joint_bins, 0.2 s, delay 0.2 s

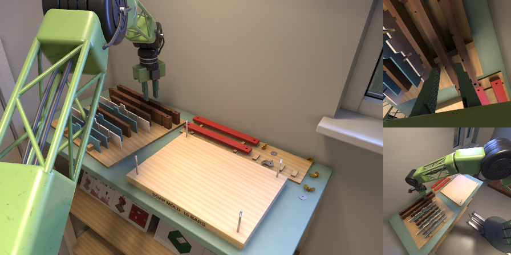R joints -11 52 65 0 63 -45, 1045 185 98, -1 0 -100, 83 -56 0, 31. Torso joints 602. Base. Camera 121 -242 632, 80 23 -55, 29 -96 3

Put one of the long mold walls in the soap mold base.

124 134 119 127 132 122 76 128 128 128 128
